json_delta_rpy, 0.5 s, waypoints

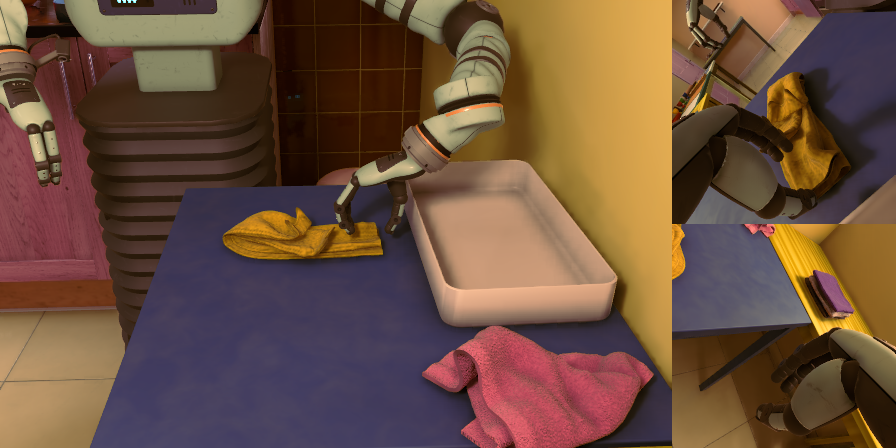R 435 -87 922, 1 0 -100, 87 50 1, 22, tips 13 22 105, 18 57 106, 4 57 105. L 433 321 836, 0 -11 -99, -2 99 -11, 40, tips 13 -13 104, 18 -66 105, 3 -66 105. Base. Camera 1234 259 1271, -88 2 -48, 2 100 -1

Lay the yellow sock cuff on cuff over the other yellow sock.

{"right": {"position": {"x": -0.1, "y": 0.0, "z": 0.0}, "thumb": {"thumb_x": 0.0, "thumb_y": 0.1, "thumb_z": 0.0}, "index": {"index_x": 0.0, "index_y": 0.2, "index_z": 0.1}, "middle": {"middle_x": 0.0, "middle_y": -0.1, "middle_z": 0.0}}, "left": {"position": {"x": 0.2, "y": 0.4, "z": -23.0}, "rotation": {"roll": 0.1, "pitch": -0.1, "yaw": 0.0}, "grip": 0.50, "thumb": {"thumb_x": 0.1, "thumb_y": 0.3, "thumb_z": 0.0}, "index": {"index_x": 0.0, "index_y": -0.2, "index_z": 0.0}, "middle": {"middle_x": 0.0, "middle_y": -0.1, "middle_z": 0.0}}, "base": {"forward": 0.2, "left": 0.0, "turn_left": 0.0}}
